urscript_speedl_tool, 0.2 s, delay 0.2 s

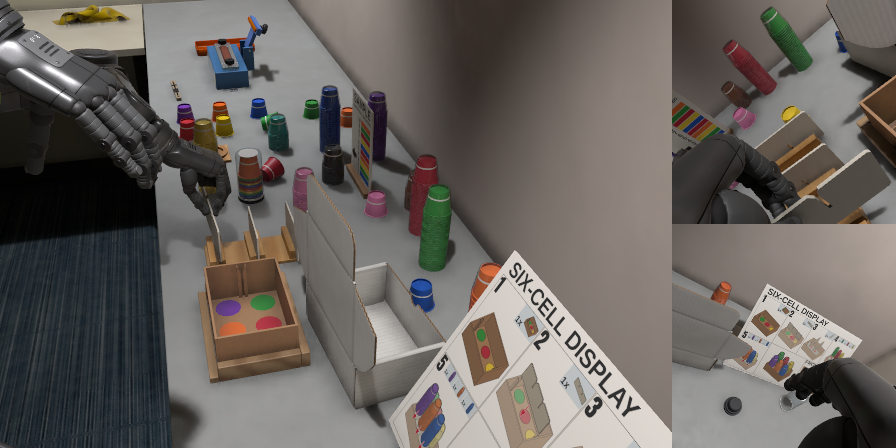R -240 306 592, 0 100 0, 100 0 -4, 96, tips 15 -12 123, 21 106 124, 4 106 125, -13 107 122, -28 104 102. L -225 627 1043, 6 100 2, -97 7 -25, 0, tips 15 -38 124, 23 -53 125, 6 -52 125, -10 -40 59, -21 -40 54. Base. Camera 745, 0 54 84, 100 0 0

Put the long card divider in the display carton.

speedl(in_tool([-0.003, 0.003, 0.001, 0.00, 0.00, 0.00]), a=5) # right
rq_move(0) # right
set_thumb([0.000, 0.000, 0.000]) # right
set_index([0.000, 0.000, 0.000]) # right
set_middle([0.000, 0.000, 0.000]) # right
set_ring([0.000, 0.000, 0.000]) # right
set_little([0.000, 0.000, 0.000]) # right
speedl(in_tool([0.247, -0.050, -0.060, 0.00, -0.03, -0.02]), a=5) # left
rq_move(254) # left
set_thumb([0.000, 0.000, 0.000]) # left
set_index([0.000, 0.000, 0.000]) # left
set_middle([0.002, -0.001, 0.005]) # left
set_ring([-0.005, -0.004, -0.002]) # left
set_little([0.000, 0.000, 0.000]) # left
set_base([0.000, 0.000, 0.00])
